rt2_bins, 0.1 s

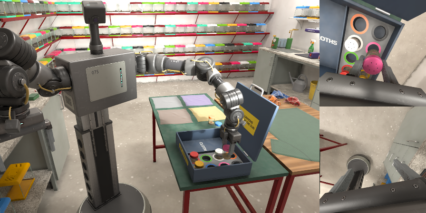R 474 -450 439, 0 0 -100, 0 -100 0, 110. L 635 354 142, -1 0 -100, 90 -43 -1, 46. Base. Camera 1060 -509 799, -67 62 -42, 68 73 0

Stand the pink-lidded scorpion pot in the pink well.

0 128 128 128 128 128 128 0 129 128 119 128 128 128 171 128 128 128
